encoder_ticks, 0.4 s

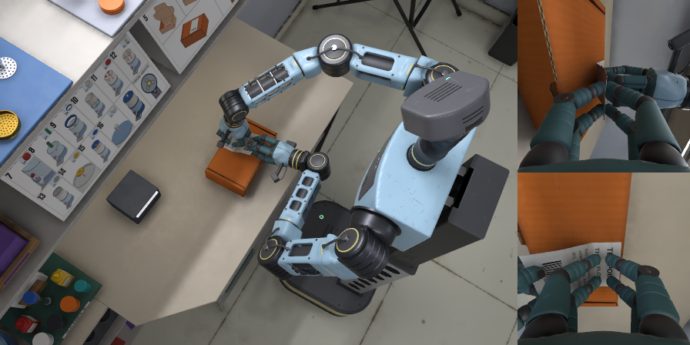R joints 81 3 -106 57 90 -71 54, 527 0 90, 0 0 -100, 100 3 0, 5, tips 18 -11 131, 19 10 130, -19 11 130, -19 -11 131. L joints 34 18 -91 104 144 89 94, 451 -1 112, 94 3 -34, 34 1 94, 0, tips 19 8 130, 19 -4 130, -19 -4 130, -19 7 130. Torso joints 829. Base. Camera 225 529 1491, 12 -31 -94, -88 -48 5
2967,2080,847,2701,3077,1235,2666,5,18,-11,131,19,10,130,-19,11,130,-19,-11,131,2435,2254,1010,3228,3682,3056,3122,0,19,8,130,19,-4,130,-19,-4,130,-19,7,130,829,0,0,2048

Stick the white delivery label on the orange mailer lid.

2955,2074,845,2685,3079,1240,2656,0,18,-5,128,19,2,127,-19,3,127,-19,-1,127,2436,2254,1011,3229,3685,3056,3120,0,19,2,127,19,6,125,-19,8,124,-19,-10,121,828,0,0,2048
